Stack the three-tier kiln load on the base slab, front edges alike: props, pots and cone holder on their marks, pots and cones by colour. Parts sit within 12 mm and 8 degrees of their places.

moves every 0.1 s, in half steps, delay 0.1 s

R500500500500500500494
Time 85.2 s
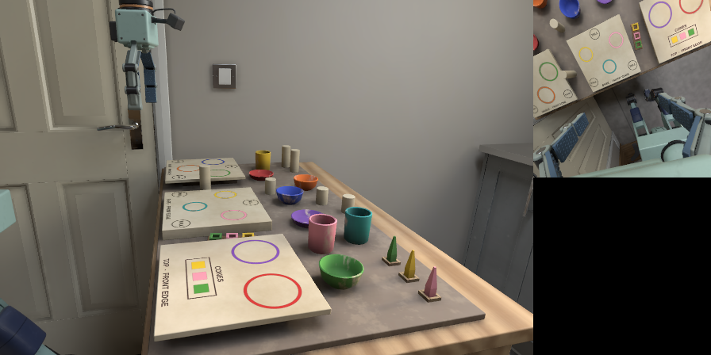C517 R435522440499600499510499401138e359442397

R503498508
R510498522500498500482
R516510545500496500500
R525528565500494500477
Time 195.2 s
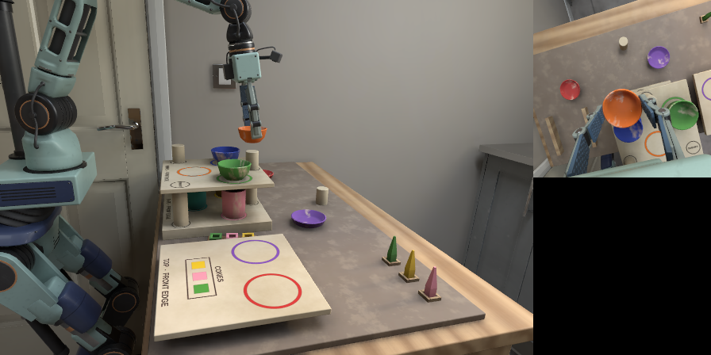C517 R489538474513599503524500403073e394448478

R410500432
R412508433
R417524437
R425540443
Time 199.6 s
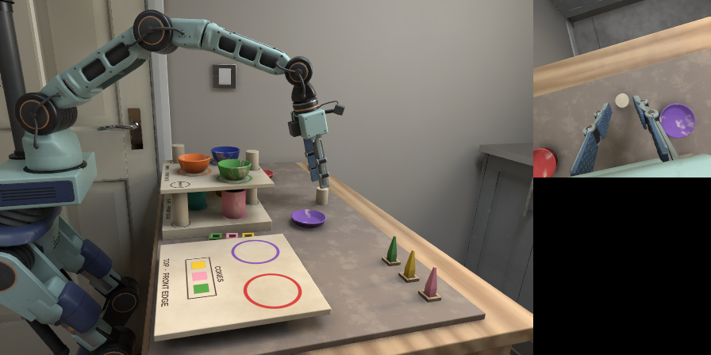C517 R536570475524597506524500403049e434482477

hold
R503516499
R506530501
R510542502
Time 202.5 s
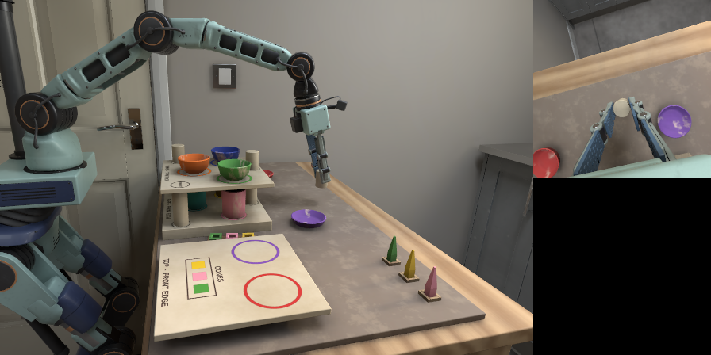C517 R537565474524597506524500403030e433481476

R446418468
R434426461
R424438454
R417450450
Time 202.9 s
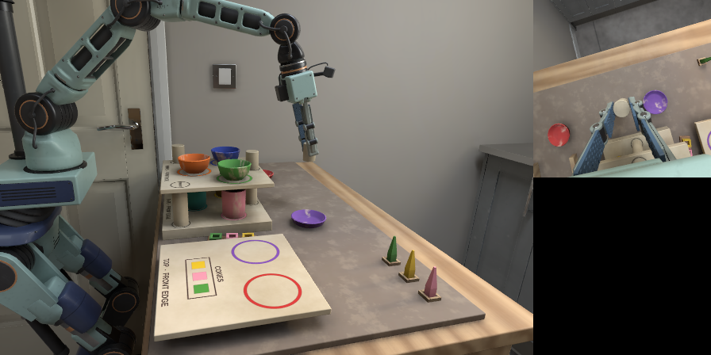C517 R526546467525597506524500403030e422467474

R414462449
R412472448
R409480444
R409486444
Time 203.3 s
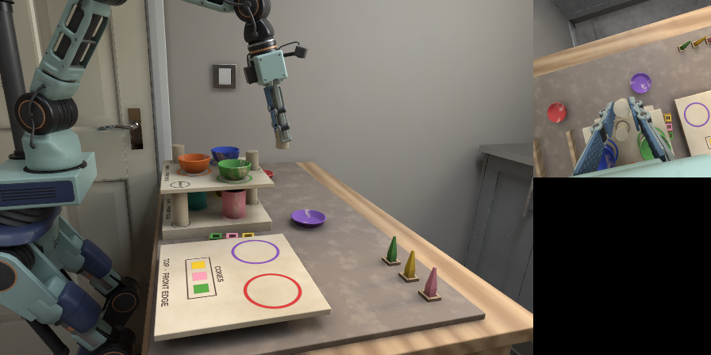C517 R507537456525597506524500403030e405454471

R407492444
R407494444
R407498444
R406502445
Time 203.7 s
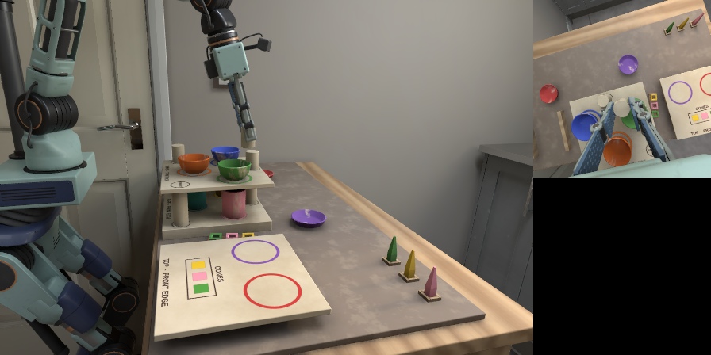C517 R487535444525597506524500403030e389447470

R410510447
R413516446
R415530450
R422544455
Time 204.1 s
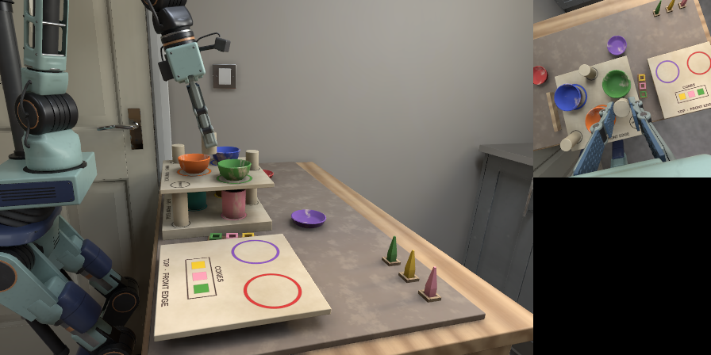C517 R467536432525597507524500403030e377443470

R450550470
R473550483
R492532494
hold
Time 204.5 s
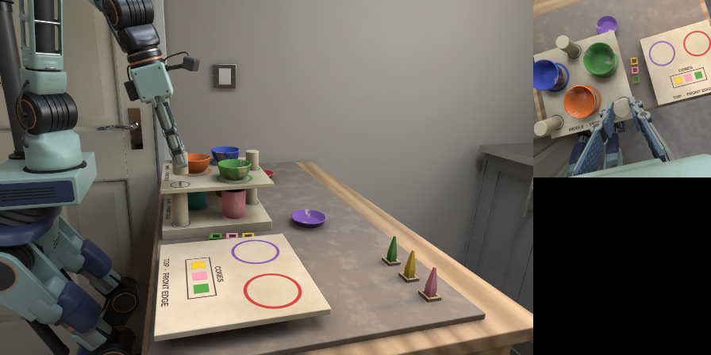C517 R455547425524597507524501403030e374443469

hold
hold
hold
R500508500
R500518500
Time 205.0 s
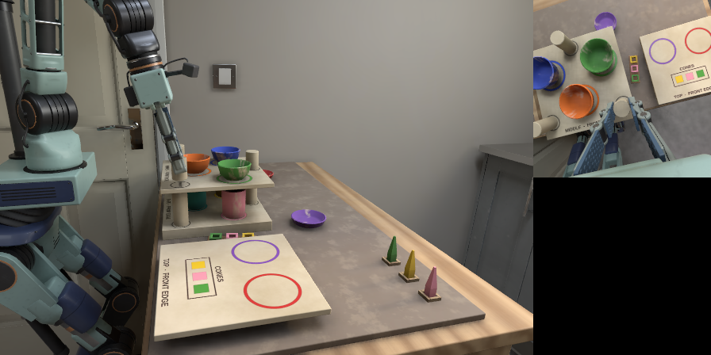C517 R455548425524597507524501403030e375443469

R502518501
R502510501500500500512
hold
hold
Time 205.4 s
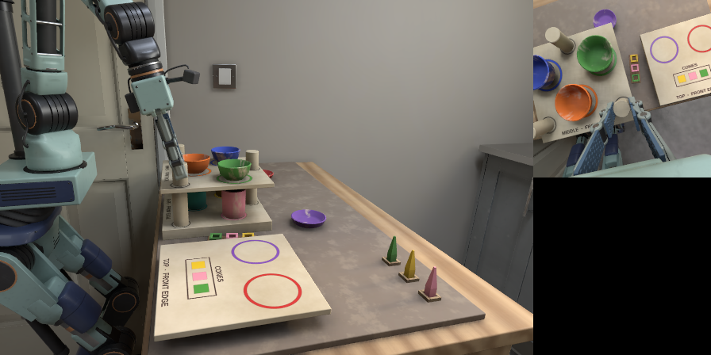C517 R455551425524597507524501403033e376443469

hold
hold
hold
R493478497
R487456494
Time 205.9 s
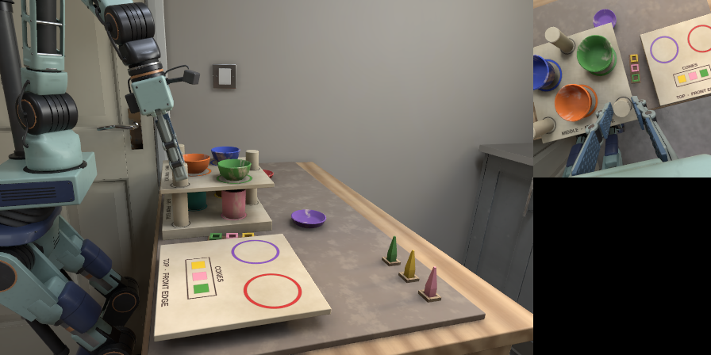C517 R455551425524597507524501403043e376443468

R483452483507504499500
R484464473514508498497
R485474456524514496500
R483480446529516494497
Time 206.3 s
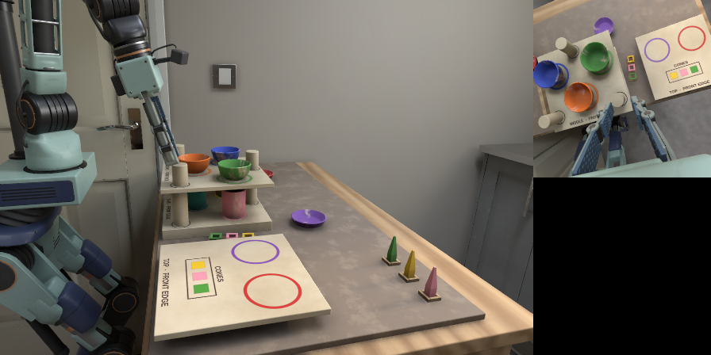C517 R452541421526596512520507402040e373442469

R483488437532518493500
R485494438533518491500
R486502440533518491500
R488508441530518492496
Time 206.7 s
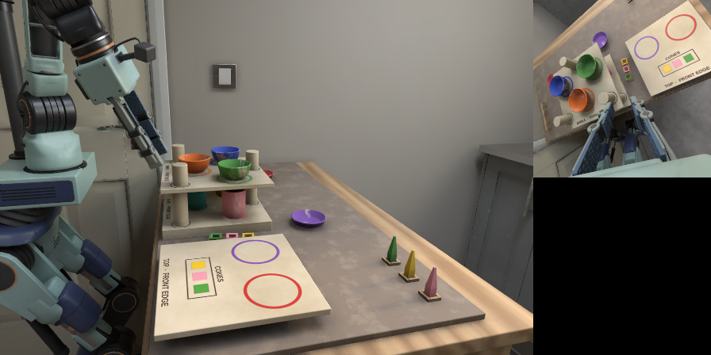C517 R448539407534589531508530405037e380446458

R489516442530518492500
R490522440531520490500
R491526443531520490497
R494530446529520489495
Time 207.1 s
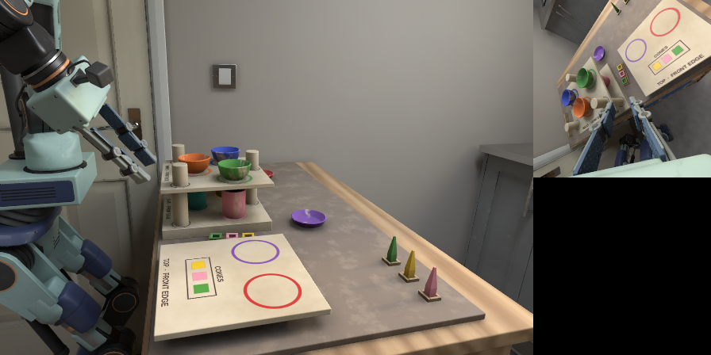C517 R446543395545577545497552414031e387453442

R497534446529520489500
R497536446531518490500
R498540446531518490500
R502540448529520489496
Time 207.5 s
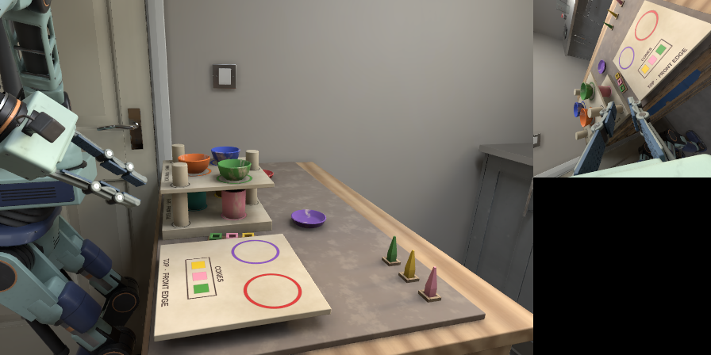C517 R445550383557562554491571430028e389466425

R504540449531520490500
R506542450531518490500
R509544453531518490500
R510544454531520490497
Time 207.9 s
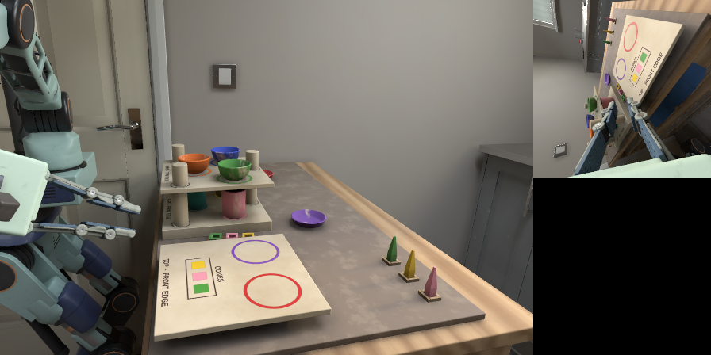C517 R446559372568544558488586450024e387482409

R512544455531520490500
R514544456531520490500
R515542458531518490500
R515544458529520489500
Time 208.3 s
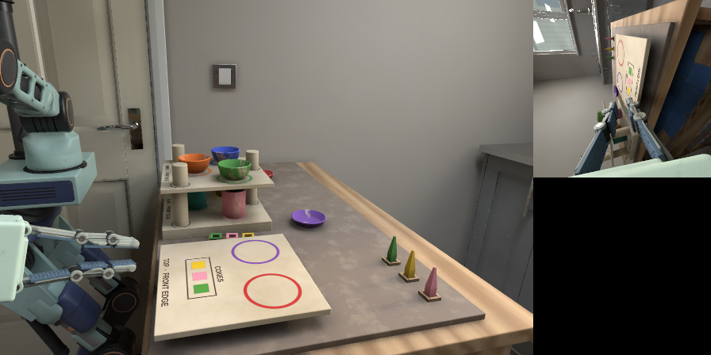C517 R449568362579525556489596473021e383501398

R517546459528520487500
R517546464528520487497
R516542470522518490500
R514532480514514493500
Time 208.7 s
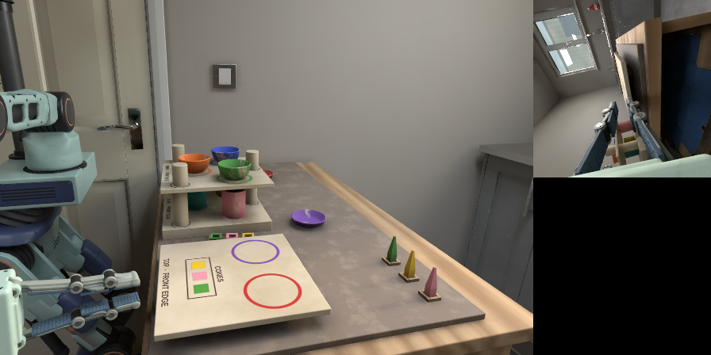C517 R452578354587506548496600496021e379521392

R509518491507508494500
hold
hold
R500500500499500502500
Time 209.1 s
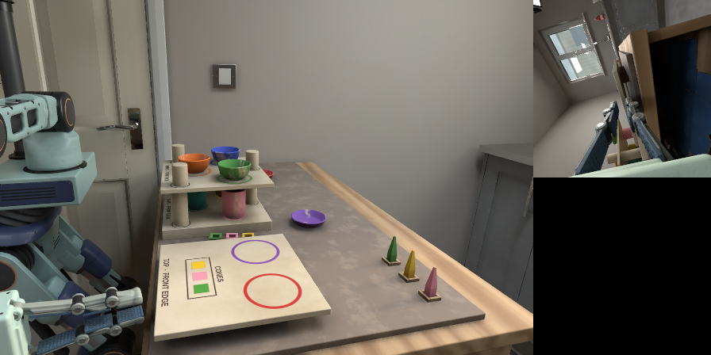C517 R454582352590501544499600501018e378529391

hold
hold
R513500506
R525502512
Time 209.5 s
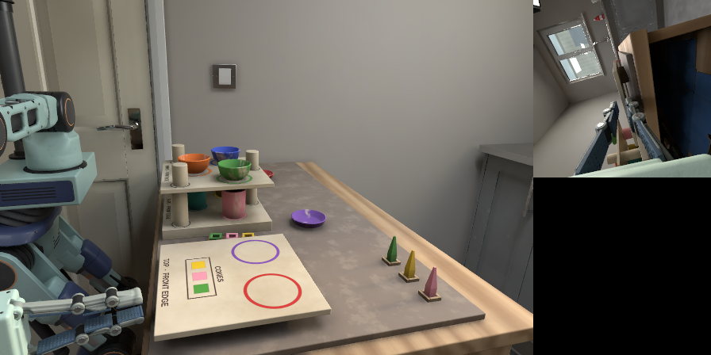C517 R454582352590502544498600500018e378528391

R531502514
R529502514
R531500514
R530500516
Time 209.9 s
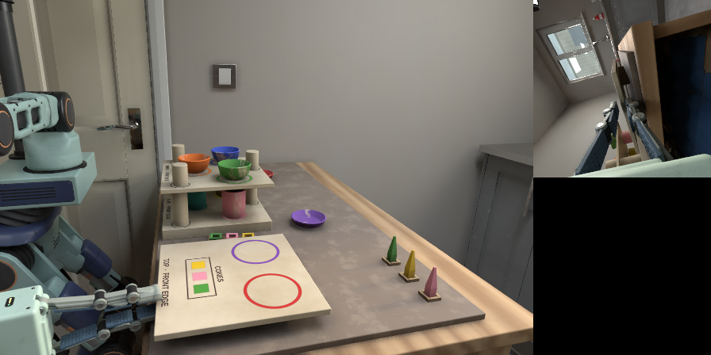C517 R460582355590502544498600500018e381527392

R528500515
R529500514
R527500513e522496506
R520500509
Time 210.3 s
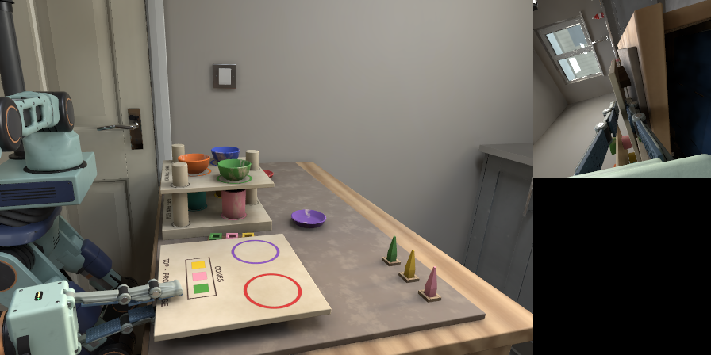C517 R467582358590502544498600501018e384525393

R511500505
hold
R500500500
R500500500500500500482
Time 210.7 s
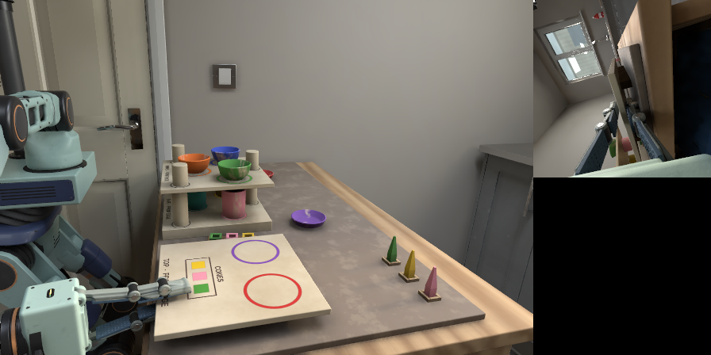C517 R469582359590502544498600500018e387524393

hold
hold
hold
hold
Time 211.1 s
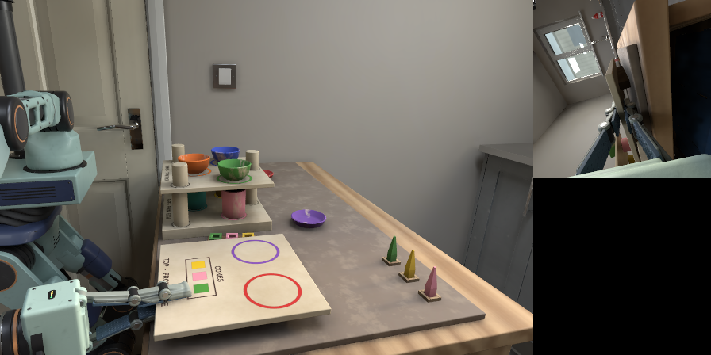C517 R469583359590502544498600500010e387525394

R498496499
R498496499501500498500
hold
hold
R498490499504500495500
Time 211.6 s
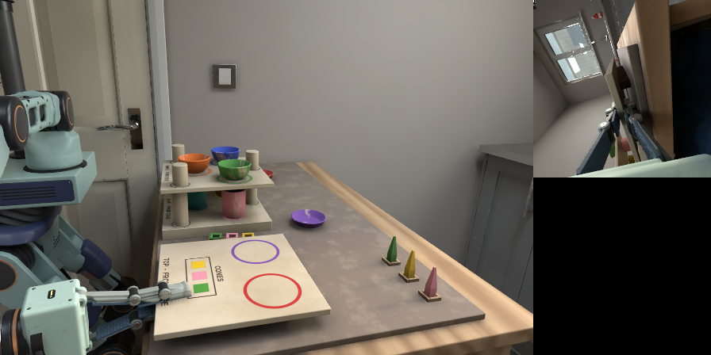C517 R469582359590502544498600500010e387525394

R498482499506500492500
R499470502506500492500
R498454504
R498432508506500492500
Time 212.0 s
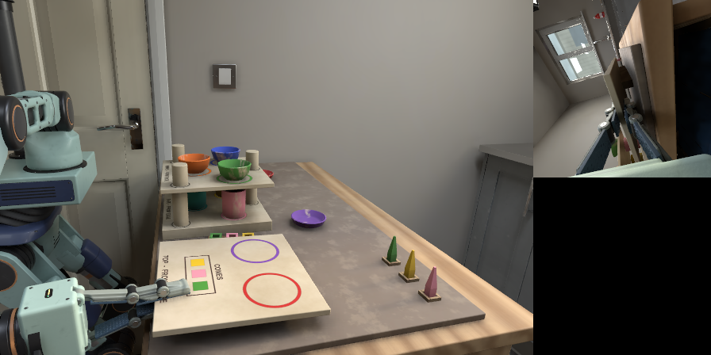C517 R469580359590500544499600502010e386523393

R499416511507500490500
R498404519
R493404530
R490412541
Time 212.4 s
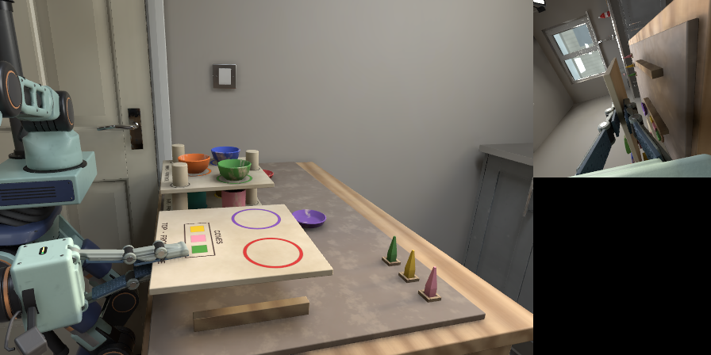C517 R468564361590498543501600503010e385508396

R487418551
R484426563e496422538
R481438573
R480450581504496495500
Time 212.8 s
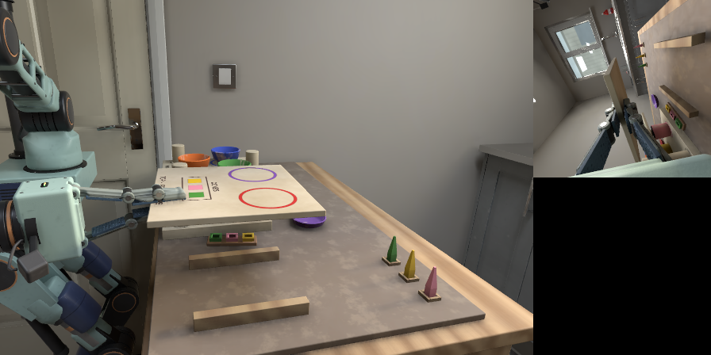C517 R466547372590498543501600503010e383488403

R478460585
R477474587
R477482591
R477488593
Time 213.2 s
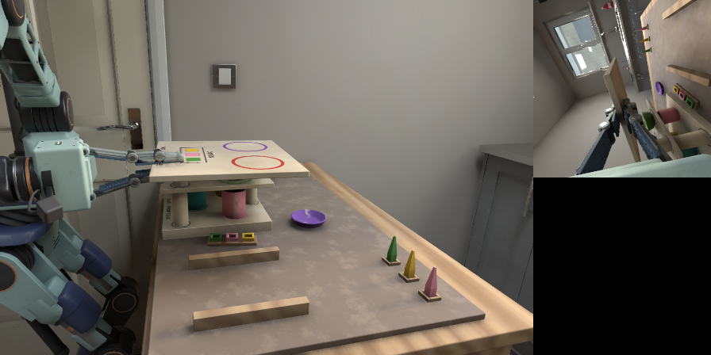C517 R461539390590499543500600503010e381472414

R475492592
R475496592
R476498590
R477500593
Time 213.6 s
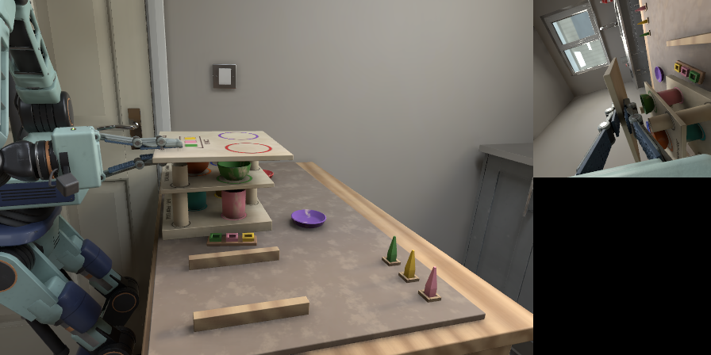C517 R456538410590499543500600503010e379463423

R476502590
R478508585
R481512573
R486516553
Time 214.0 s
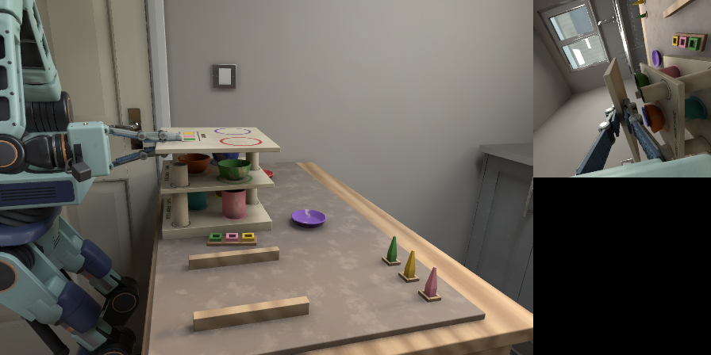C517 R452539429590499543500600503010e378458430

R489518533
R495512515
R498502504
hold
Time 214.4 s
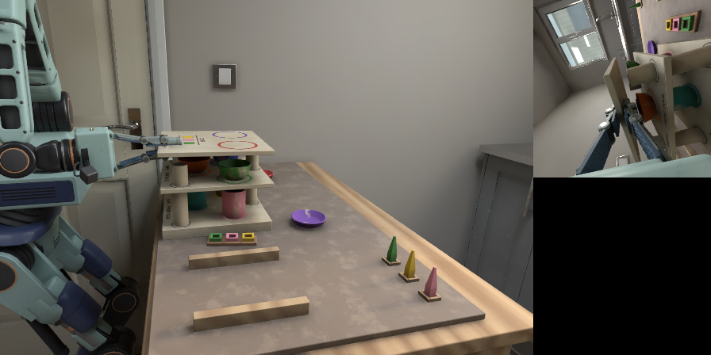C517 R449543437590498544500600503010e379459429

R498496499506500492500
hold
hold
R499494502505500494500
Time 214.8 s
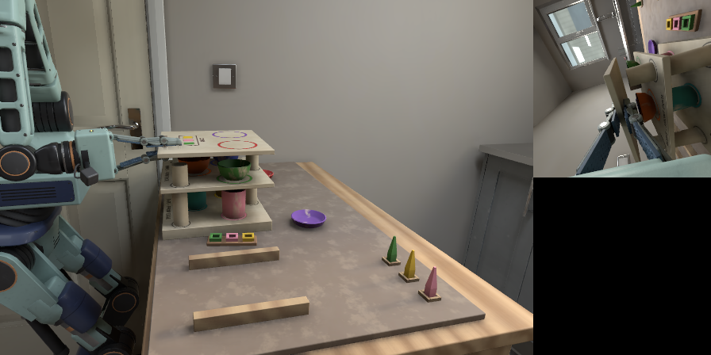C517 R449543437590497544501600503010e379460427

hold
R500498500
R503506499
R504512502
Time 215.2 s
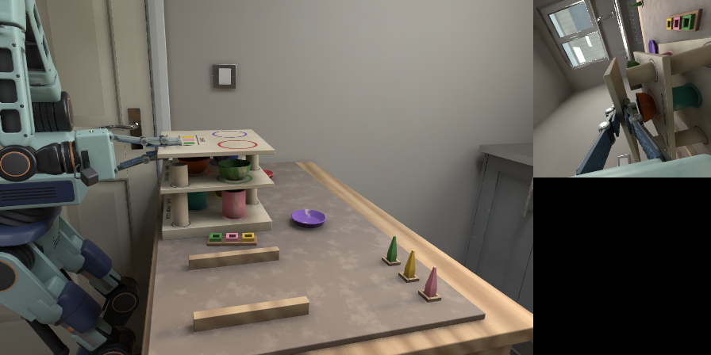C517 R449543437590497544502600504010e379460427

R504514502
R500508500503500495500
R498504499
R499506502500500500514
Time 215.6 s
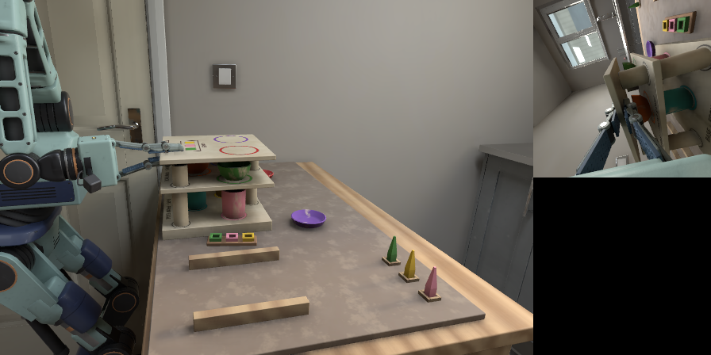C517 R450546437590497544502600503010e380462424

hold
R499498502
hold
hold
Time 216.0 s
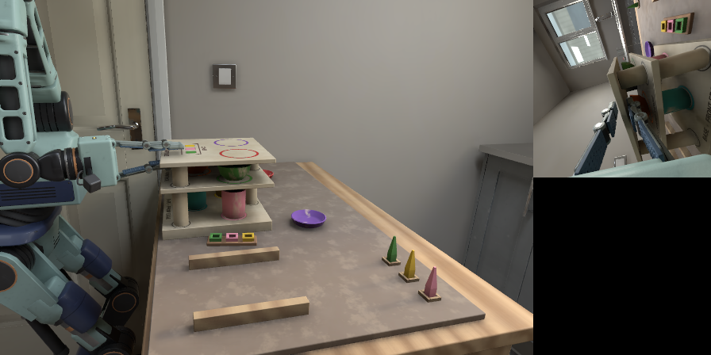C517 R450547437590498544501600502024e381462425

hold
hold
R477500487
R454500476
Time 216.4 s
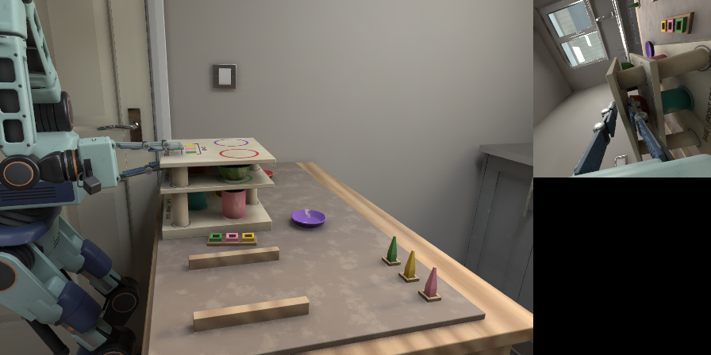C517 R450547437590497544502600503024e381463424

R440498472
R443494476499498502507
R454470494497490507500
R472446518494484513516
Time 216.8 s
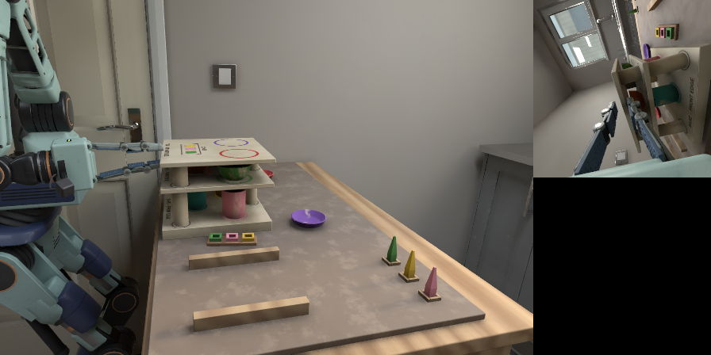C517 R439547432590497544501600503024e375463422

R490428541492478518500
R502424554491476524511
R515436567490476526500
R528454577487478527509
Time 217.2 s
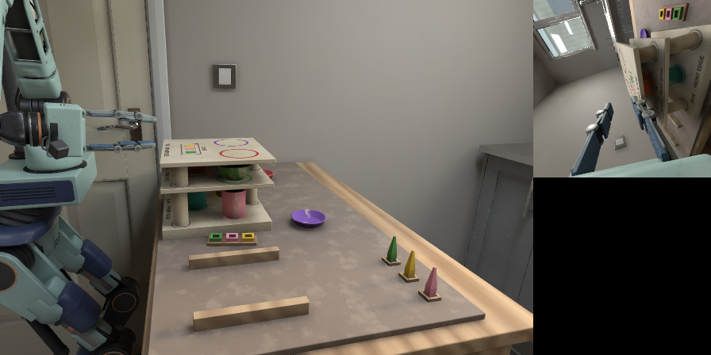C517 R435533439581512557487599497046e370448444

R542472581487478527500
R549484585487480527507
R553494589486482526500
R555498590486482526505
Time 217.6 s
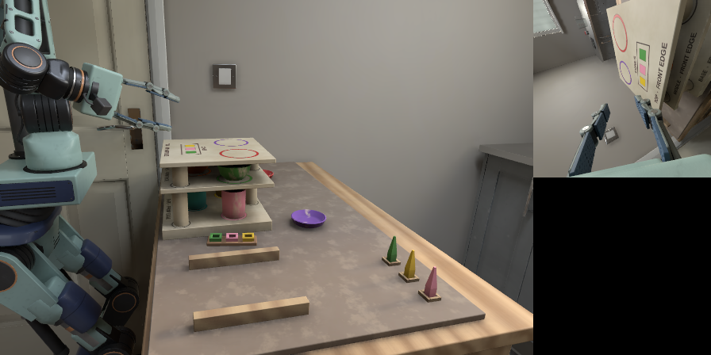C517 R443526456566535567468593483060e366442466

R559504591486482526500
R561510588484482526506
R561514588482484525500
R561520588480484524505
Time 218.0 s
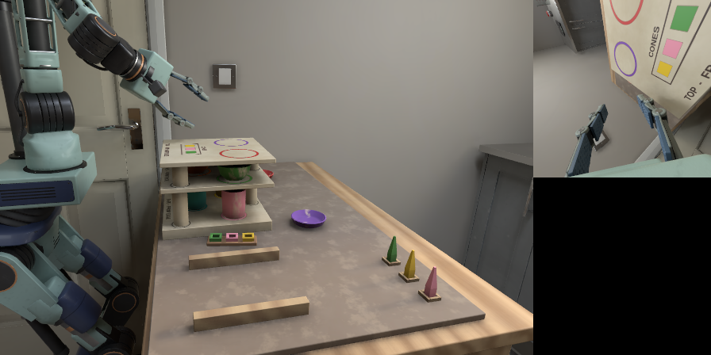C517 R456527476547555569454582467071e365441474

R560526585478486523500
R560534583476486522506
R560542581474488519500
R559550578472490518505
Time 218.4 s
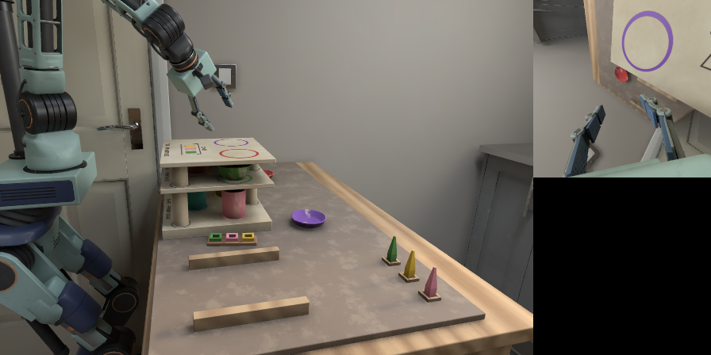C517 R468532494527573563445566448081e373442472

R553558571470492517500
R552566568466494515505
R550574563465496513500
R547580555464498510505
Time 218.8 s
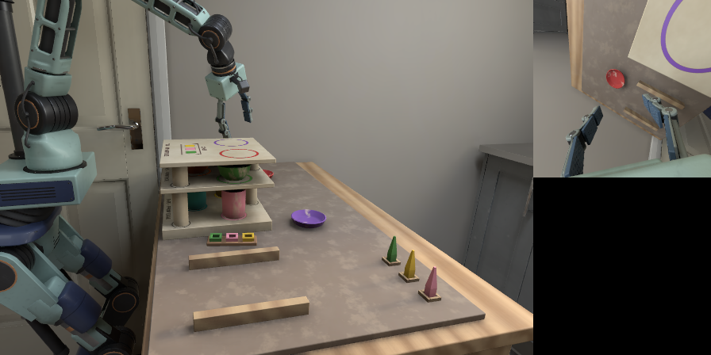C517 R480544510512588545442544431091e391447472

R543586549465500508500
R542588548464502510504
R540588547464504510500
R539588545465504508500
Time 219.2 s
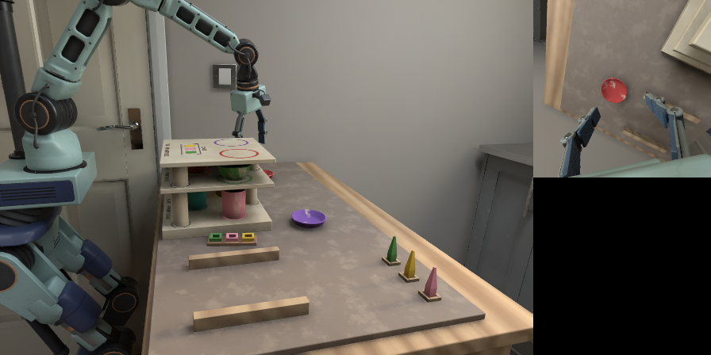C517 R490561522504598521440519422100e410457482

R529574533473504505500e558566560
R517556521482504505500e541552541
R508532506
R502512501498500499503
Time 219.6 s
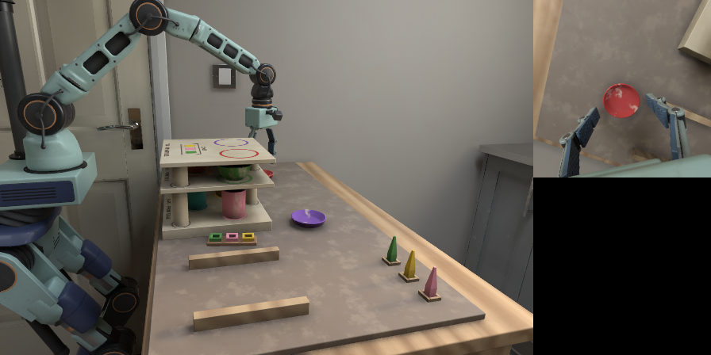C517 R497577530499600500438500422100e424471496

hold
hold
R500500500
hold
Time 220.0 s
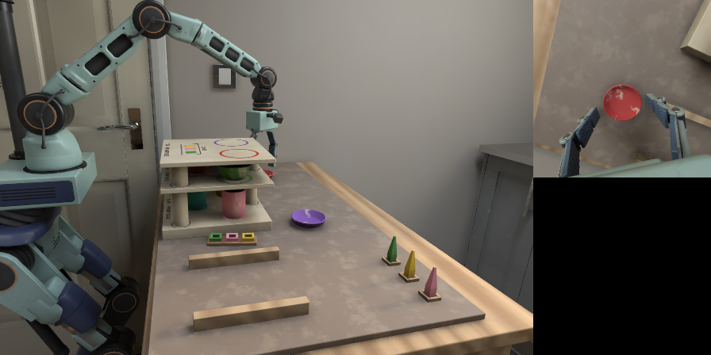C517 R497579530499600500438499422100e424472497

hold
hold
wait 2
R500516500
R500532500
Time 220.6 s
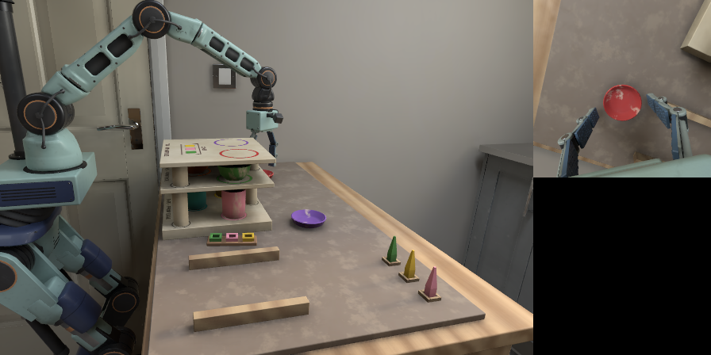C517 R497578530499600500438499422103e424472497

R500534500
R500522500
R500510500
hold
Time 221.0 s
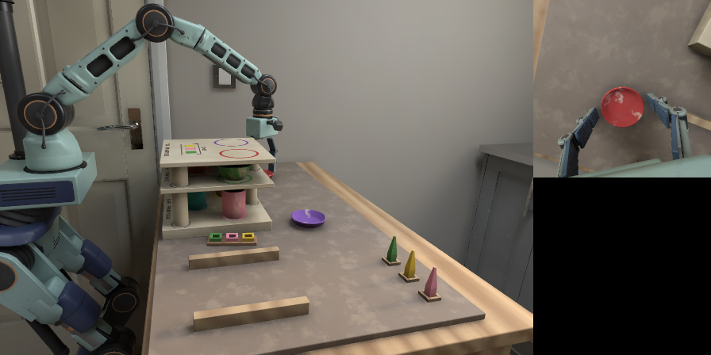C517 R497584530499600500438499422103e426474497

hold
R500500500500500500477
hold
hold
